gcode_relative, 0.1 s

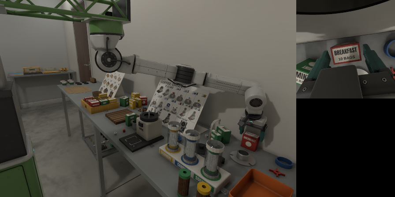R 873 -455 78, 36 2 -93, 4 -100 0, 80. Base. Camera 23 -685 483, 59 75 -30, 79 -62 1

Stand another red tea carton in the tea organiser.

G4 P0
